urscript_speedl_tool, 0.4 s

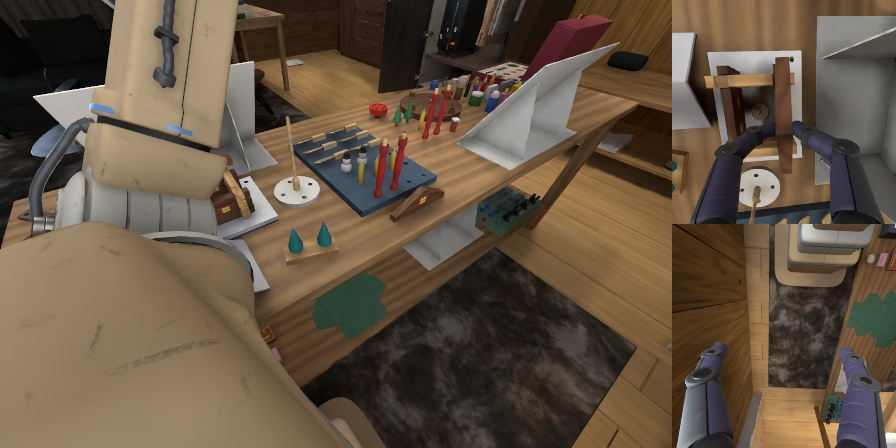R 371 232 -41, 0 100 0, -57 0 82, 126, tips 0 -74 146, 0 74 147. L -318 294 499, -19 98 -3, -54 -8 84, 11, tips 0 15 144, 0 -13 145. Base. Head 55 45. Camera 443, 0 71 70, 100 0 0

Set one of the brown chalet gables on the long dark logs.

speedl(in_tool([0.001, 0.001, 0.000, 0.00, 0.00, 0.00]), a=5) # right
rq_move(0) # right
set_thumb([0.000, 0.000, 0.000]) # right
set_index([0.000, 0.000, 0.000]) # right
speedl(in_tool([-0.002, 0.001, 0.021, 0.18, -0.01, 0.03]), a=5) # left
rq_move(255) # left
set_thumb([0.000, 0.000, 0.000]) # left
set_index([0.000, 0.000, 0.000]) # left
set_base([0.000, 0.000, 0.000])
set_head([0.00, 0.00])
